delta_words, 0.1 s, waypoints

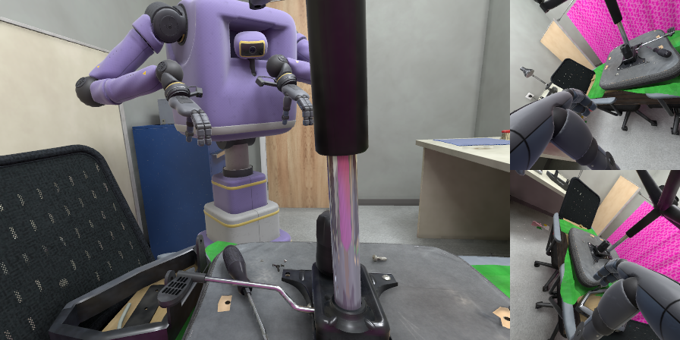R -158 55 695, -1 100 1, 58 2 -82, 83, tips 17 -11 104, 26 92 107, 7 92 107. L 124 28 822, 0 100 0, -58 0 82, 83, tips 17 11 104, 26 -92 107, 7 -92 107. Camera 1001, -1 21 98, 100 6 0

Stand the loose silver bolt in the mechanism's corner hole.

R down 11 tipnear 1 tipright 1 L down 12 away 1 tipaway 0
